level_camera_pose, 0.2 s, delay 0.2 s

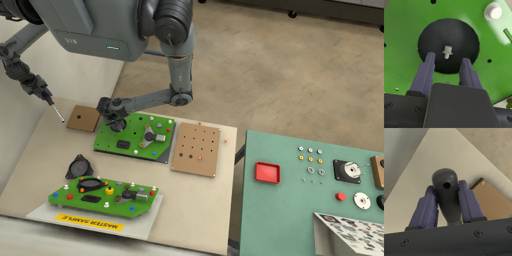R -737 999 612, 0 100 1, 77 0 64, 33. L -353 1071 477, 0 100 0, 91 0 42, 39. Base. Camera 1135, 5 92 40, 100 -5 0
R316750403500600501577500564033 L412768369500600500591500542039 B500500500

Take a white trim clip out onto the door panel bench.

R316750403500600500577499564001 L412769369500600500591500542029
